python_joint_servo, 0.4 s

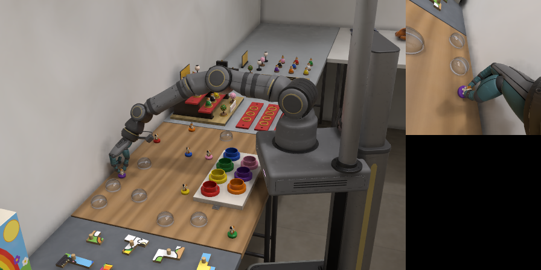R joints 32 78 29 48 5 34 -62, 656 -120 37, 0 0 -100, 89 46 0, 3, tips 13 28 104, 13 51 106, 5 37 59. Torso joints 552. Base. Camera 398 1363 936, -2 -89 -46, -100 4 -3
arm.servo_j([0.557, 1.367, 0.499, 0.842, 0.087, 0.590, -1.086])
arm.gripper.move(0.003)
arm.move_thumb(0.013, 0.028, 0.104)
arm.move_index(0.013, 0.051, 0.106)
arm.move_middle(0.005, 0.037, 0.059)
torso.move(0.552)
base.move(0.000, 0.000, 0.000)

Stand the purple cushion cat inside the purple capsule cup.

arm.servo_j([0.574, 1.204, 0.493, 0.936, 0.092, 0.644, -1.023])
arm.gripper.move(0.000)
arm.move_thumb(0.013, 0.031, 0.104)
arm.move_index(0.014, 0.047, 0.105)
